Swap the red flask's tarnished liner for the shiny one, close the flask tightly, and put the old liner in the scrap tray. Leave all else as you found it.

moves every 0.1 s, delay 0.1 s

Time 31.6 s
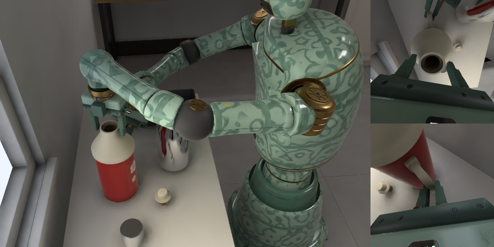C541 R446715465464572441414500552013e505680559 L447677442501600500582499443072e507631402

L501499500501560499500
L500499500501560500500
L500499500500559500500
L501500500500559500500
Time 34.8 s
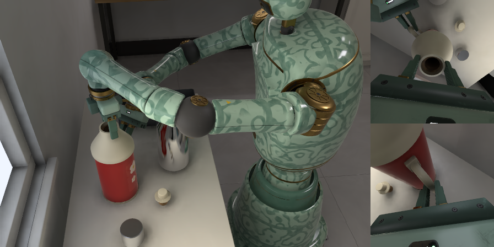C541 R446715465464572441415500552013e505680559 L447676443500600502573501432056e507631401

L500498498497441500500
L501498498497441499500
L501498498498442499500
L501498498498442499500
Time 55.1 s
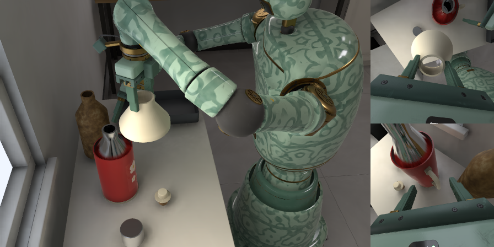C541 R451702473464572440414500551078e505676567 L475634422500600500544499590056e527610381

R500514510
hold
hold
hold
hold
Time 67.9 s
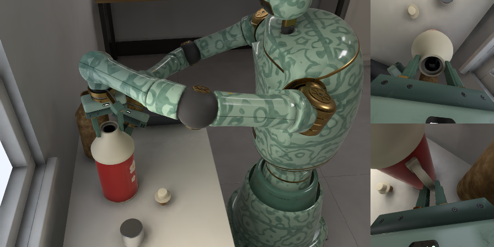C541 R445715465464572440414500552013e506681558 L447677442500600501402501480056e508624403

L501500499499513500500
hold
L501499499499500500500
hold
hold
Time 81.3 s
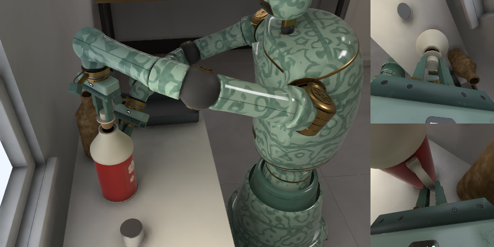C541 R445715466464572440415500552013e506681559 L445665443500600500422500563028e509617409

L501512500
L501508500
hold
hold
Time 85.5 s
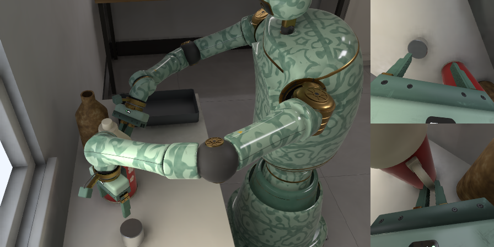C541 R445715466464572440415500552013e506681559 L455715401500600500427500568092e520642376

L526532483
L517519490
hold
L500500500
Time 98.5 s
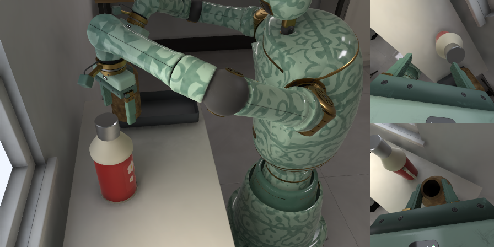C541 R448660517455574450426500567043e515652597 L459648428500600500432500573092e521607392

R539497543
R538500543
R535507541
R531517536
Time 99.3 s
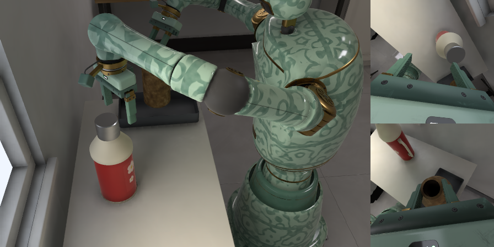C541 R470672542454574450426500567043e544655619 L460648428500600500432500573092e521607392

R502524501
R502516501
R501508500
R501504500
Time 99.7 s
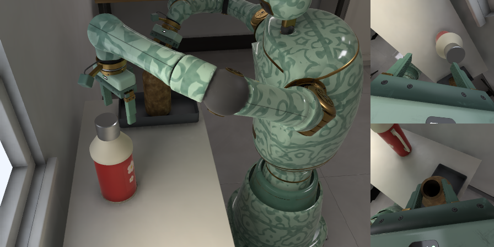C541 R471681542454574450426500567043e546657619 L460647428500600500432500573092e521607392

hold
hold
R500505499501500499535
hold
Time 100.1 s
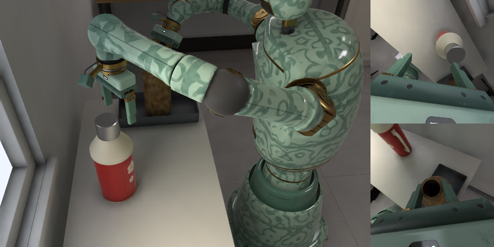C541 R471682542455574450426500567060e546657619 L460648428500600500432500573092e521607392

hold
hold
R503497502
R508488508
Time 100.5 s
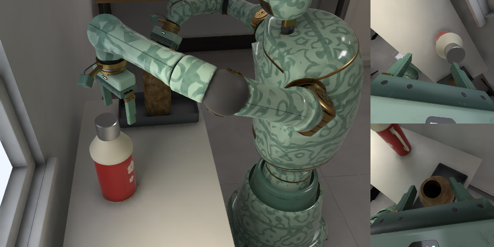C541 R470682542455574451426500567078e546657619 L460647428500600500432500573092e521607392

R512478516
R514472524
R512472532
R505477539
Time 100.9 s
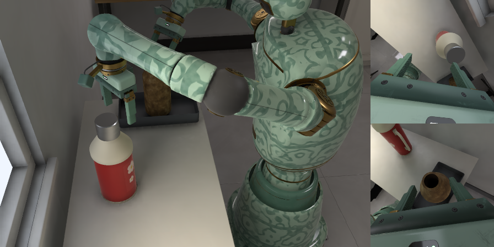C541 R475673549455574451426499567078e555650623 L460647428500600500432500573092e521607392

R499482543
R495486544
R494489541
R496493526
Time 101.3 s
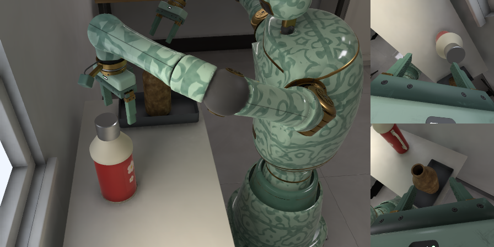C541 R475666569455574450426500567078e564645625 L460648428500600500432500573092e521607392

hold
hold
hold
hold
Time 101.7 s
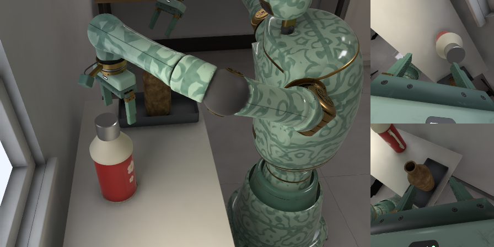C541 R474665572455574450426500567078e564644625 L460648428500600500432500573092e521607392

hold
hold
hold
hold
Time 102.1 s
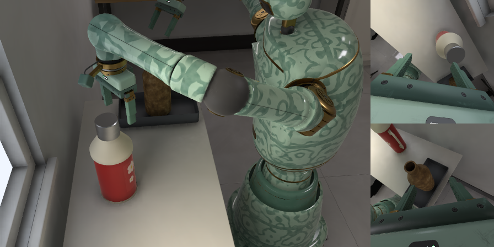C541 R474665572455574450426500567078e564644625 L460648428500600500432500573092e521607392

hold
hold
hold
hold
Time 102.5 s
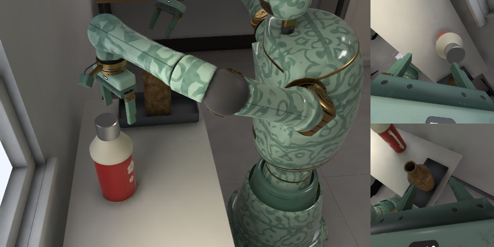C541 R474665572455574450426500567078e564644625 L460648428500600500432500573092e521607392

done
